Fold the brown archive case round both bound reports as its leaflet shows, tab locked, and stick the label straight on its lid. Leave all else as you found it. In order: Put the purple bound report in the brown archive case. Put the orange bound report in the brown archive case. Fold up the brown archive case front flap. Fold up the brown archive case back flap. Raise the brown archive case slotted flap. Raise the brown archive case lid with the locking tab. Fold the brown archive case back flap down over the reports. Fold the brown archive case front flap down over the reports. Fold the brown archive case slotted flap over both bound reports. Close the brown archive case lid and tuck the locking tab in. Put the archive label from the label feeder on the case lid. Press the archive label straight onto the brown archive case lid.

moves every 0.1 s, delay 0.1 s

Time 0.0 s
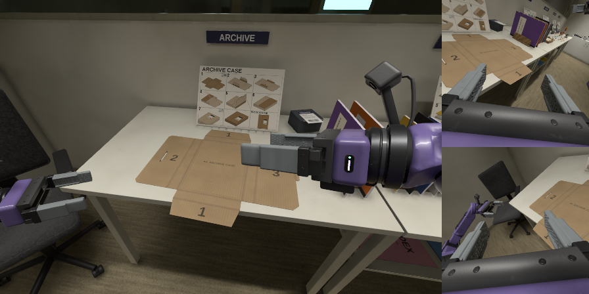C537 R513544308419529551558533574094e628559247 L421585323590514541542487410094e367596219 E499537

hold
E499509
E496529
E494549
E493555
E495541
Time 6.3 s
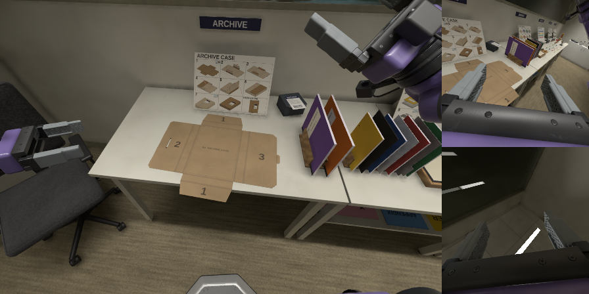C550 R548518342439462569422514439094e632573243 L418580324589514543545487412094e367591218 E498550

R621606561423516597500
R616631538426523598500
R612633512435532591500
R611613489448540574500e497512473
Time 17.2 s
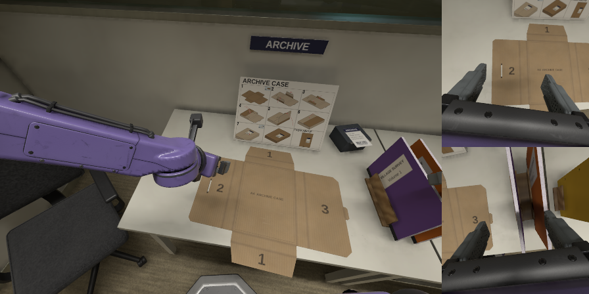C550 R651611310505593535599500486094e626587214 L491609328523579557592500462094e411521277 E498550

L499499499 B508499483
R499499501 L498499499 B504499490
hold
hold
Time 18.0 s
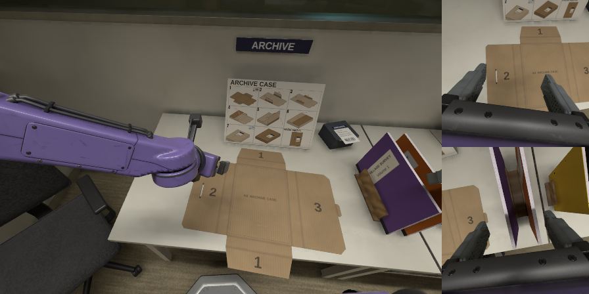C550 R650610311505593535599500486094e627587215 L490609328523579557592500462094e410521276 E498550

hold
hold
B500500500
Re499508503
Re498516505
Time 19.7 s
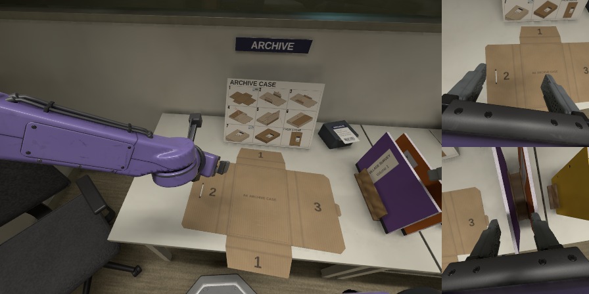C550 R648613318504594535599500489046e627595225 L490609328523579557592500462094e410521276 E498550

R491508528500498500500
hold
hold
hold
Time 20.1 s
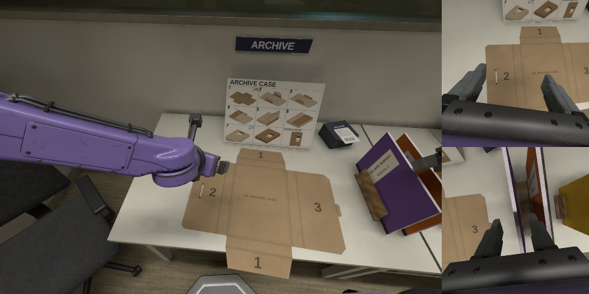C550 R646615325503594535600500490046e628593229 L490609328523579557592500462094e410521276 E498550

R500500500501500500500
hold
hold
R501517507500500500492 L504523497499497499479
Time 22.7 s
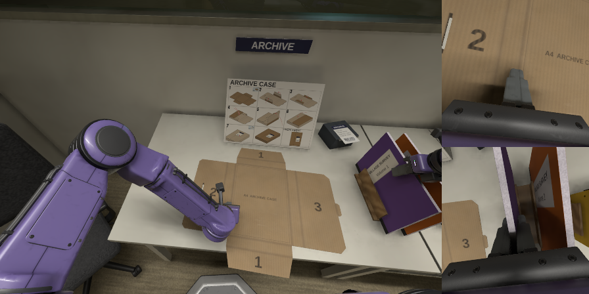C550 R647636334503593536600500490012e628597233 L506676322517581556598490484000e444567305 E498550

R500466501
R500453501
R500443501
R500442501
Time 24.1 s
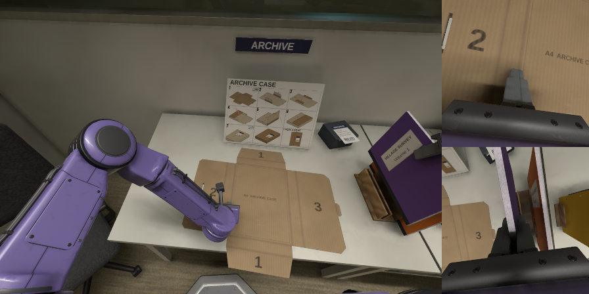C550 R646612334502593536600501490012e630588236 L506676322517581556598490484000e444567305 E498550

R458511499502501514500
R441516498502501520500
R432519497502501523500
R429520497502501523500e490527488
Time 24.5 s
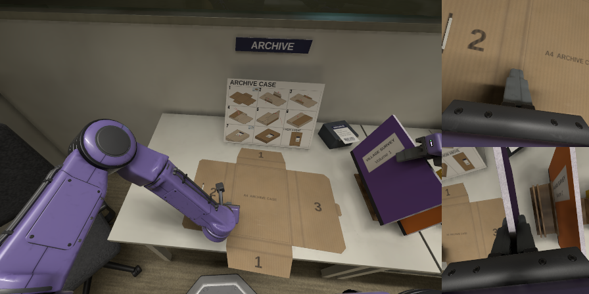C550 R629617333485591538597521489012e628595234 L506676322517581556598490484000e444567305 E498550

R428519497503501523500e488530488
R429519497502501523500e488527488
R429520497502501522500e487526488
R430521497502501520500e485526489
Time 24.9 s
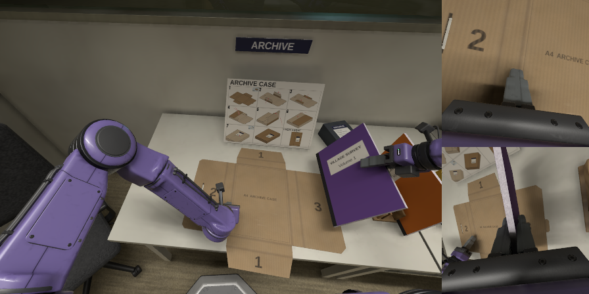C550 R605624333462582542588546489012e624605230 L506676322517581556598490484000e444567305 E498550

R431522497502501517500e483528490
R432524497501501515500e482528493
R434525497501500513500e487519494
R434526498501500511500e490514495
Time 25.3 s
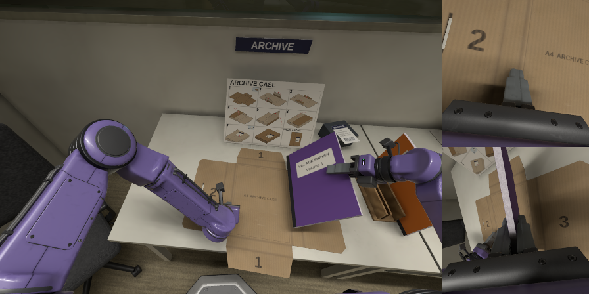C550 R581632332449573545578561489012e619614227 L506676322517581556598490484000e444568305 E498550

R435527497501500510500e495507498
R435527497500500510500e493510501
R436528498500500510500e494510505
R442526499501500509500e494509508
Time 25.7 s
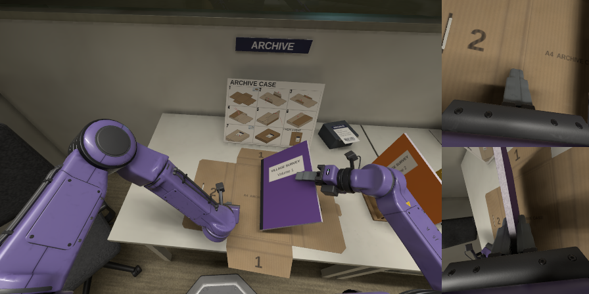C550 R559642331441567546571570489012e616617227 L506676322517581556598490484000e444567305 E498550

R451523499501500507500e493510508
R463518500e491512508
R473515501
R482511502500499501540
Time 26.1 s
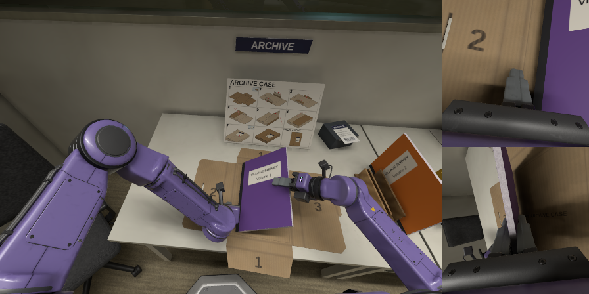C550 R544649331438563547567574489012e614621230 L506676322517581556598490484000e444567305 E498550

R491507501
hold
hold
R504504500
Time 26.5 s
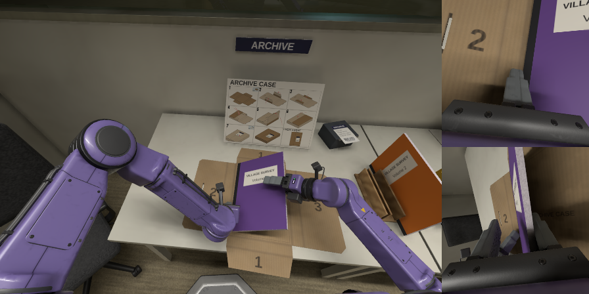C550 R542651332437563546566574490053e612622231 L506676322517581556598490484000e444568305 E498550

R512510499
R520519498
R525528497
R524532497e505492490
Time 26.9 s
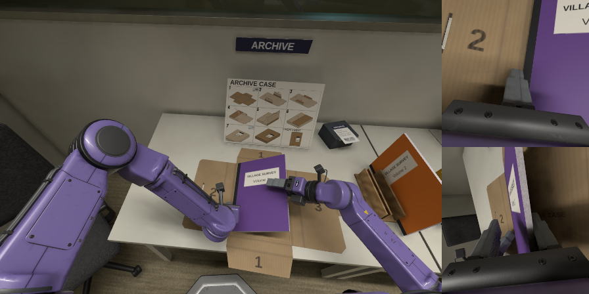C550 R547656331437563546566574490053e613621228 L506676322518581556598490484000e444567305 E498550

R521533497e506492494
R516530498e503495496
R511525499e499500497
R509519499
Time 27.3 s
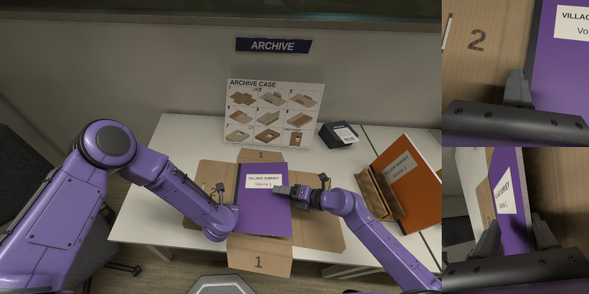C550 R553667330437562546566574490053e614620226 L506676322517581556598490484000e444568305 E498550

R510513499
R513507499
R515503499
R517502498
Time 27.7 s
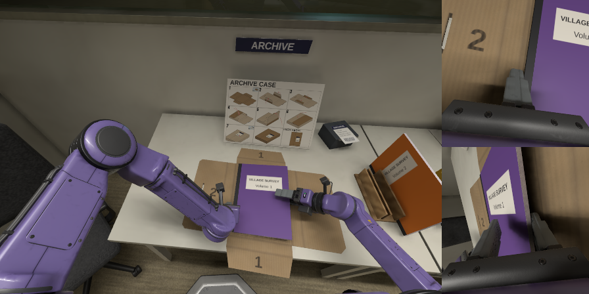C550 R557670329437562546566574490053e614619225 L506676322517581556598490484000e444568305 E498550

R519502498
R519499498
R519495498
R514493498
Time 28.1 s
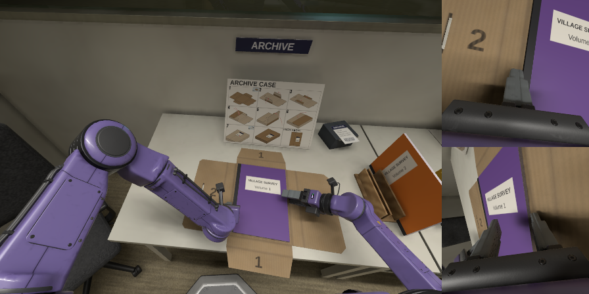C550 R563670328437563546566574490052e615617223 L506676322518581556598490484000e444568305 E498550

hold
hold
hold
hold
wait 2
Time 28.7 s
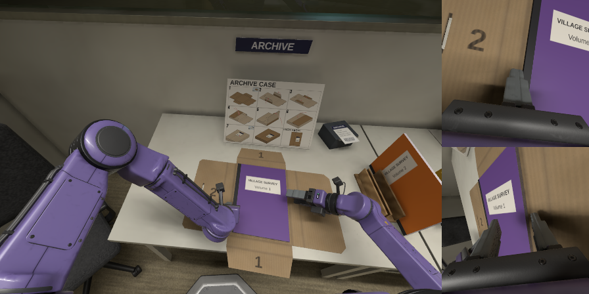C550 R565668328437563546567574490052e616616222 L506676322518581556598490484000e444568305 E498550

R500501501
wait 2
R516482501508500498497
R532463501516500495496
R544448500521501492500
R547445499522501491500
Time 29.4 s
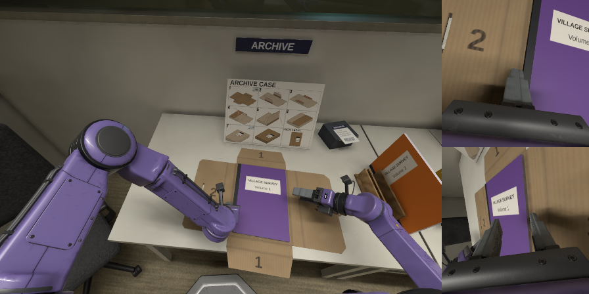C550 R573658328440558555570571500048e616613215 L506676322518581556598490484000e444568305 E498550

R549445499520501490500e495487469
R551447499517502488500e500481475
R552449500513503486497e504478480
R554451500510505484500e504479485
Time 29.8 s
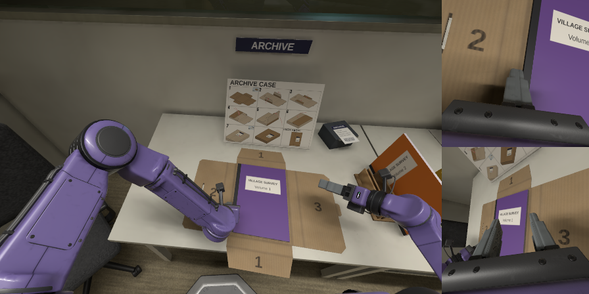C550 R591640327449553568579560513045e615607206 L506676322518581556598490484000e444568305 E498550

R557453500505506482500
R560455500501507481500
R564459500495508479500
R568464500491508479500
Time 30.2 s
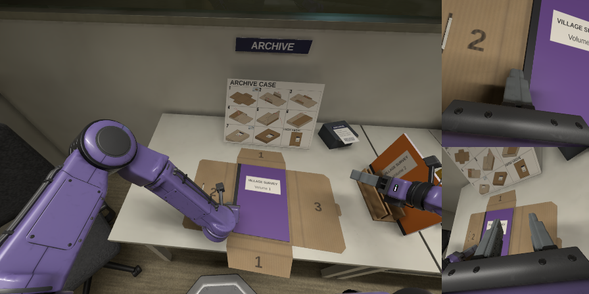C550 R611624326467560573591540508045e618600204 L506676322518581556598490484000e444568305 E498550

R572471500487508478500
R575477500483507478500
R577483500479506478500
R578488500477505480500
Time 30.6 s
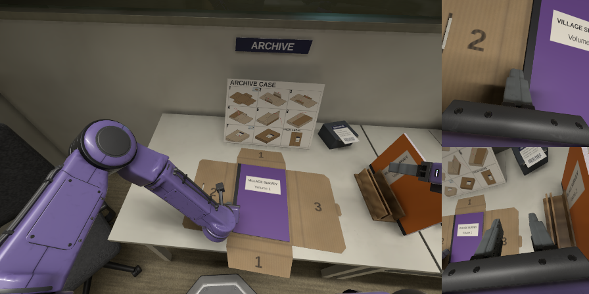C550 R636615326491578562599515495045e625588211 L506676322518581556598490484000e444568305 E498550

R577497499475503486500
R572504498475501492500
R550506498482501496500
hold
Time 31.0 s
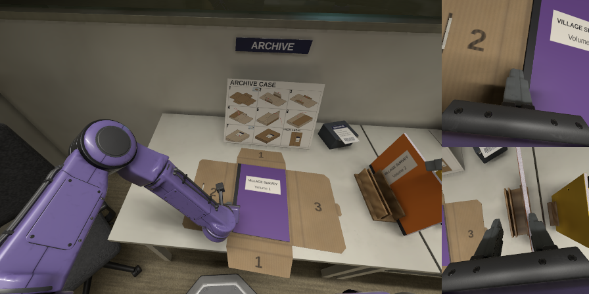C550 R660615324502592538600501491045e631578226 L506676322518581556598490484000e444568305 E498550

hold
R502500500
hold
R501504502500500500492
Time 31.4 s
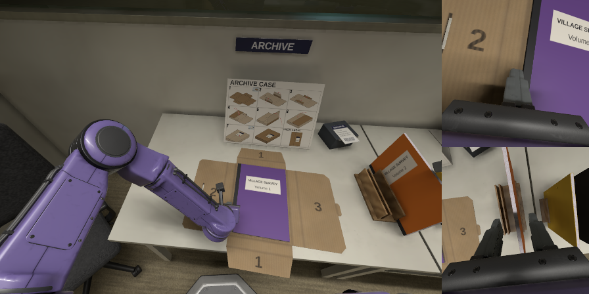C550 R662615324503593536600500491045e631577227 L506676322518581556598490484000e444568305 E498550

R502519508
R502535514
R502546518
R501547518
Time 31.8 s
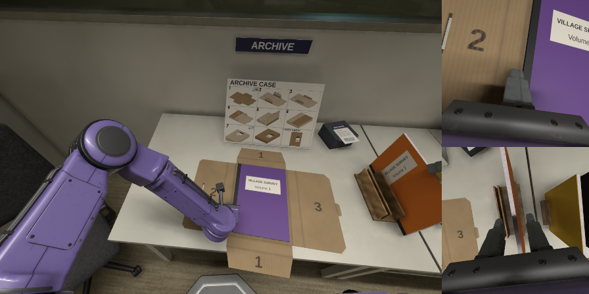C550 R662624328503593536600500491037e631577230 L506676322518581556598490484000e444568305 E498550

R501540515
R501531512500501500500
R501519508
hold
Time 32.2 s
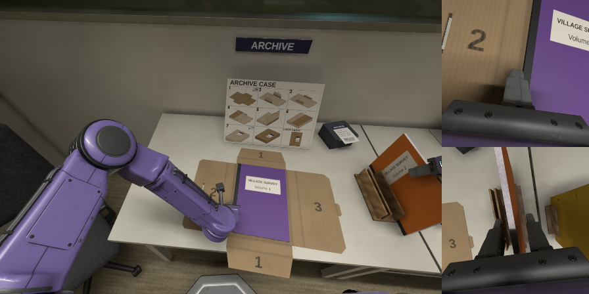C550 R662636332503593536600500490037e632577234 L506676322518581556598490484000e444568305 E498550

hold
hold
R500501501500500500463
hold
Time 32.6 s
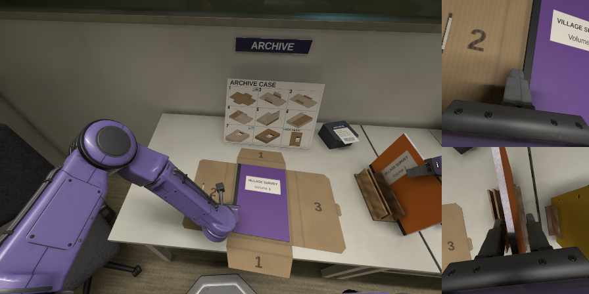C550 R663637333503593536600500490020e632577235 L506676322518581556598490484000e444568305 E498550

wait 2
R500499501
R500493501
R500483501
R500466501
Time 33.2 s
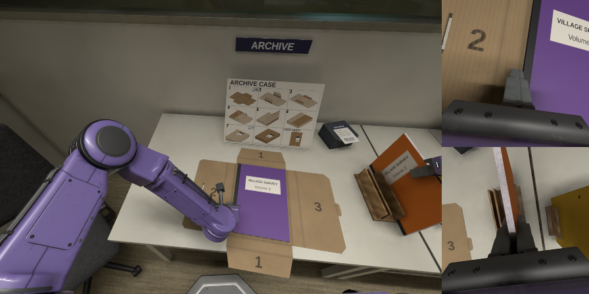C550 R662636332503593535600500490012e631577235 L506676322517581556598490484000e444568305 E498550

R500452501
R500442501
R500442501
R500459501
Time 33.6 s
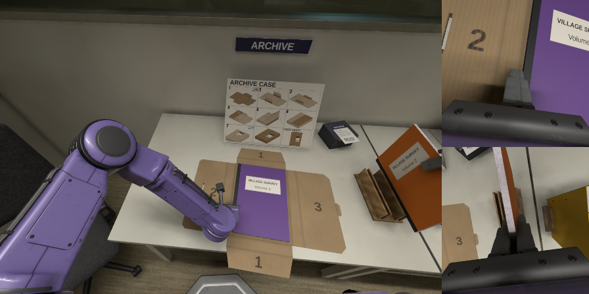C550 R662620332503594535600500490012e632576235 L506676322517581556598490484000e444568305 E498550

R500478502
hold
hold
hold
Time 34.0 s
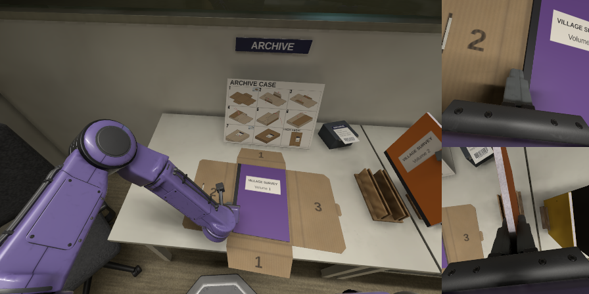C550 R662612333503593536600500490012e632576236 L506676322517581556598490484000e444568305 E498550

R494501500500500502500
R485503500500500504500
R465508499501500510500
R446512499502501515500e499505484
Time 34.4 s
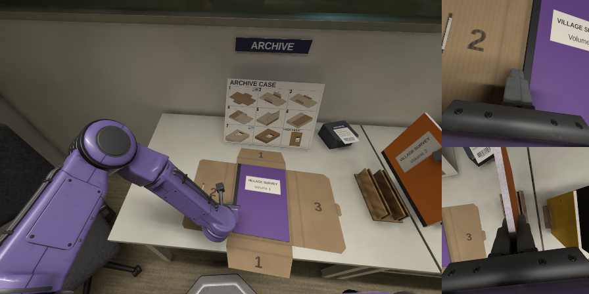C550 R658613332499593536599505490012e632576234 L506676322517581556598490484000e444568305 E498550

R433514498502501519500e499504484
R428515498502501520500
R427515498502501521500
R427516498502501521500
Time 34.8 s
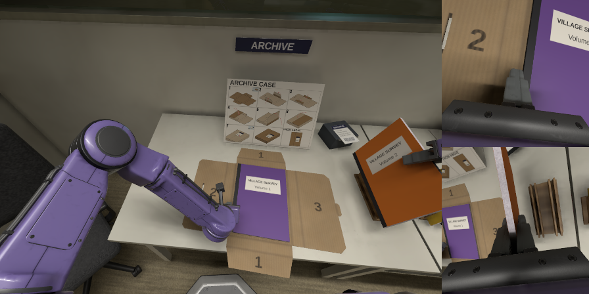C550 R634619332479589540595528489012e631579228 L506676322517581556598490484000e444568305 E498550

R427516498502501521500
R428516498501501520500
R428516498501501519500
R429517498501500517500
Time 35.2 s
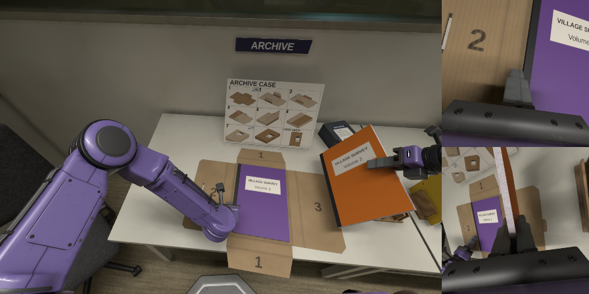C550 R609624332459581543586549488012e630582225 L506676322517581556598490484000e444568305 E498550

R430519498501500514500
R431521498501500512500
R432522498501500511500e501500508
R432523498501500510500e503495513
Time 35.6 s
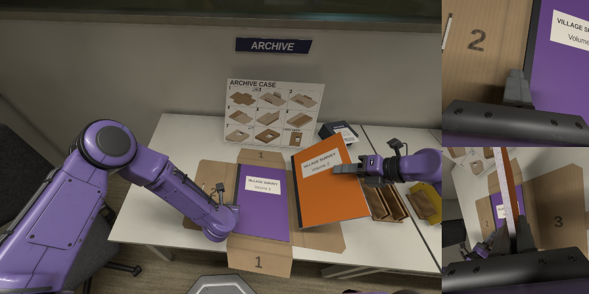C550 R585632331448573545578562489012e630584225 L506676322518581556598490484000e444568305 E498550

R433523498501500509500
R433523498500500509500
R434523498500500509500
R436524499500500508500
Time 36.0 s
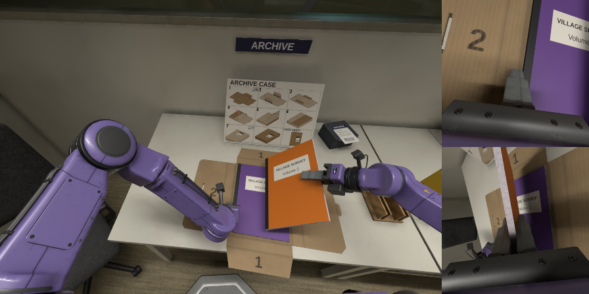C550 R562640331441567546571570489012e631581234 L506676322518581556598490484000e444568305 E498550

R445522499500500506500
R455519499500499505500
R467515500
R476513501500499502540
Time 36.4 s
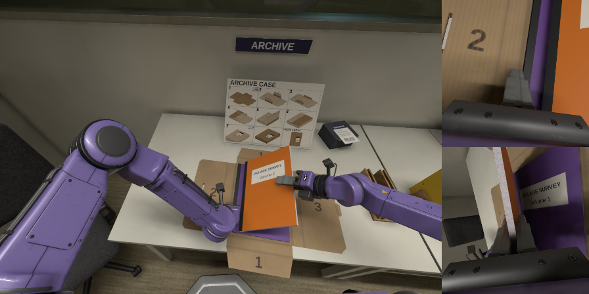C550 R546647331438563546567574489012e631576250 L506676322518581556598490484000e444568305 E498550

R485508502
hold
hold
R501502500
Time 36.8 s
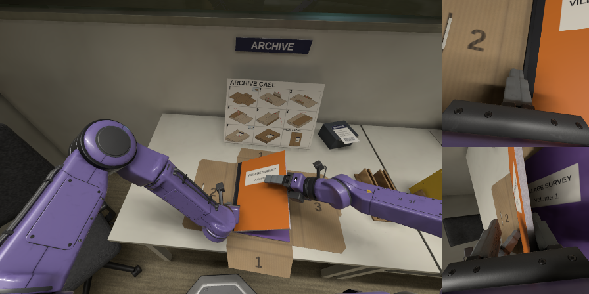C550 R542649332437562546566574489053e630574255 L506676322518581556598490484000e444568305 E498550

R508508499
R516515498
R523524497
R525530497
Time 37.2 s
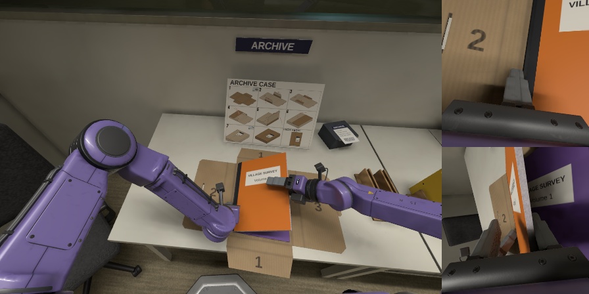C550 R546653331437562546566574490053e630575253 L506676322518581556598490484000e444568305 E498550

R523533497
R520531498
R514528499
R510523499
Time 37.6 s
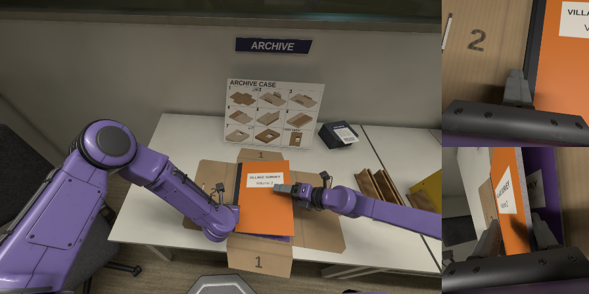C550 R553664330437562546566574489053e630578253 L506676322518581556598490484000e444568305 E498550

R509516499
R511510499
R514506499
R517503498
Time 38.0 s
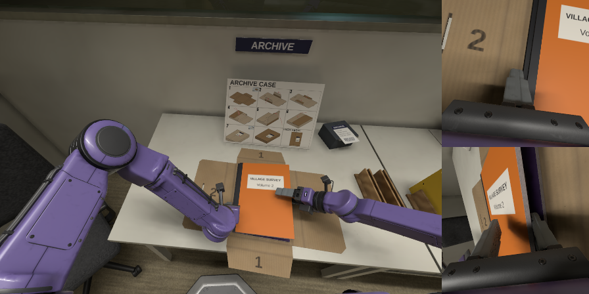C550 R557668329437562546566574489053e630580252 L506676322518581556598490484000e444568305 E498550

R518502498
R520501498
R519498498
R517493498
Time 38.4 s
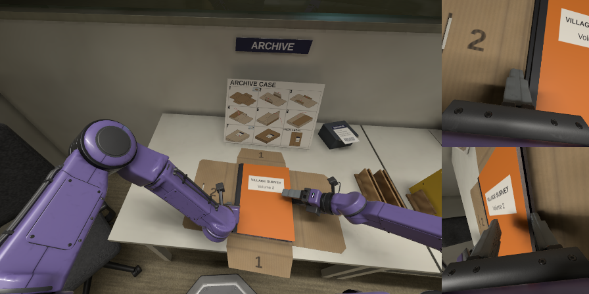C550 R563668328437562546566574489053e631579249 L506676322518581556598490484000e444568305 E498550

R511493499
hold
hold
hold
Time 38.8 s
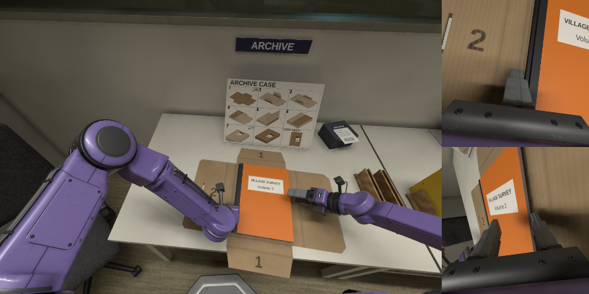C550 R566667328437563546566574490052e631578246 L506676322518581556598490484000e444568305 E498550

R501495510503491494488 L498492501501500512500
R502490519505482487476 L495480500502501524500
R504486526507476482500 L496473491500507535500e539475489
R506486526507475480489 L499474479495515539500e527488492
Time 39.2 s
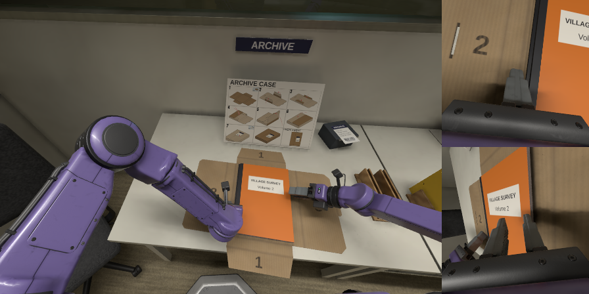C550 R566664332437568539575566505028e630578249 L505671321501582557598512482000e452561302 E498550

R506486527507475479500 L501480469489520540500e517502496
R505486529507474479492 L501483466484522538500e515509497
R504488531507474479500 L503485465481521534500e513513498
R503490532507474480500 L505487464479520530500e513516498
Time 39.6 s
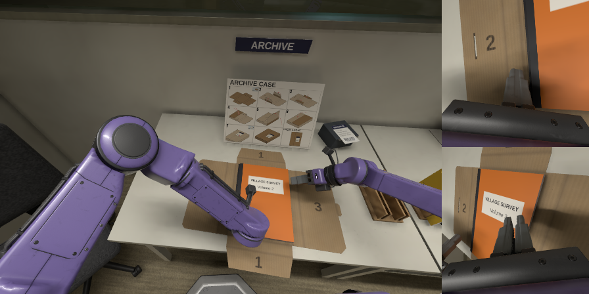C550 R568659342446579527582545534008e628577259 L506665311476585547576547455000e458563301 E498550

R501494534507474480500 L506489463478519525500e512518498
R499497537508474480492 L507493461477518521500e512514497
R496501540508474480500 L509496461476518515500e511513497
R494504543508474480500 L511498461475517509500e507509498
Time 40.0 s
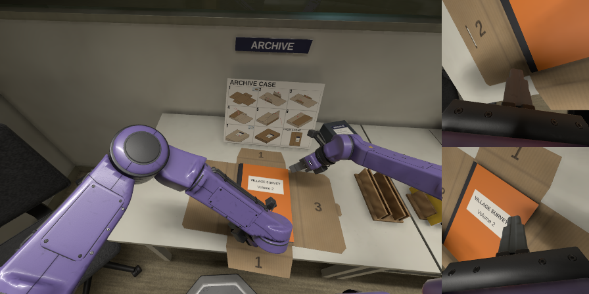C550 R568657355459589519575522563000e622576273 L508661297461587531550548428000e462568300 E498550

R492509545507474480500 L514501460474518503500
R491511548507474480500 L515504460474518498500
R490512549508474480500 L516507459474520493500
R489512550508474480500 L517508458475521488500
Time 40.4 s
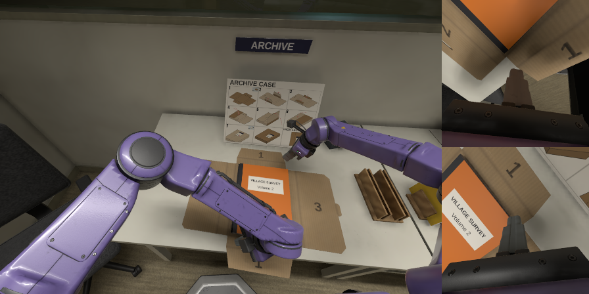C550 R565661371475596516554500584000e608576291 L513663283465593512530523408000e462573301 E498550

R489513550508474480500 L517510458476522484500
R489515549508475481500 L517512459477523480500
R490522546507476482500 L516520462480523476500
R491528541507479484500 L514524466483522474500
